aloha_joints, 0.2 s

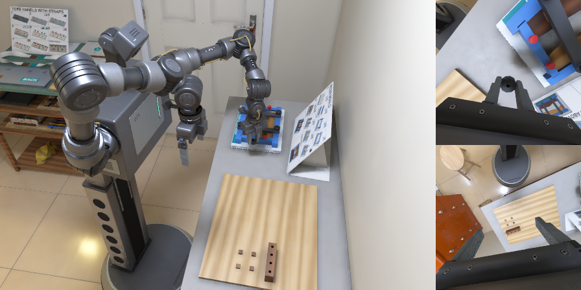R joints 161 17 -125 122 -42 52 -163, 365 -131 495, 0 0 -100, 0 100 0, 110. L joints 95 56 -118 116 -67 -8 104, 426 381 115, 0 0 -100, 69 72 0, 29. Torso joints 802. Base. Camera 735 -898 1282, -26 69 -67, 94 34 -1
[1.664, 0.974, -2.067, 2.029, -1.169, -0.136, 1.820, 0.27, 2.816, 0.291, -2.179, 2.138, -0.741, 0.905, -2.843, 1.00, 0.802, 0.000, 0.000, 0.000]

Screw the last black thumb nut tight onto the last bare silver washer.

[1.687, 1.115, -2.087, 1.959, -1.174, -0.114, 2.017, 0.16, 2.815, 0.292, -2.180, 2.140, -0.742, 0.903, -2.843, 1.00, 0.802, 0.000, 0.000, 0.001]
